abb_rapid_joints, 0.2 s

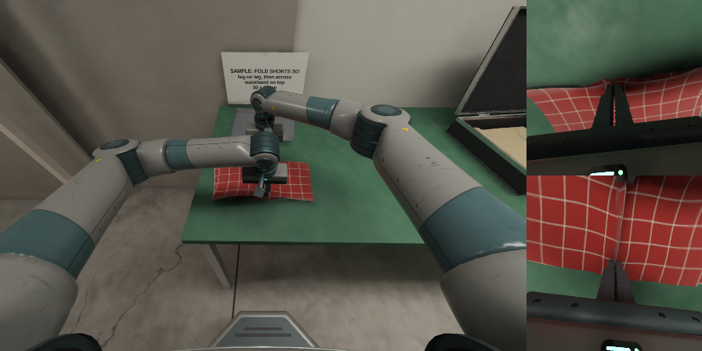R joints 82 6 -93 60 -93 85 -125, 705 -4 14, -6 0 -100, 2 100 0, 2. L joints 71 17 -85 110 59 -95 89, 553 -6 16, 23 -1 -97, 2 100 0, 5. Torso joints 666. Base. Head 0 49. Camera 133 0 588, 66 0 -75, 0 -100 0
T_ROB_R: MoveAbsJ [81.9,6.4,-92.5,59.9,-92.5,85.0,-125.2], vmax, fine, tool0;
T_ROB_R: g_MoveTo 2.2;
T_ROB_L: MoveAbsJ [70.9,16.9,-84.9,110.0,59.1,-95.2,88.9], vmax, fine, tool0;
T_ROB_L: g_MoveTo 4.7;
Set_torso [665.5];
Set_base [0.0,0.0,0.0];
Set_head [0.0,48.7];

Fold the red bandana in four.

T_ROB_R: MoveAbsJ [82.0,6.3,-92.5,59.6,-92.3,85.3,-125.5], vmax, fine, tool0;
T_ROB_R: g_MoveTo 5.3;
T_ROB_L: MoveAbsJ [71.1,17.0,-84.8,110.2,59.5,-95.6,89.0], vmax, fine, tool0;
T_ROB_L: g_MoveTo 6.6;
Set_base [-0.1,0.1,0.0];
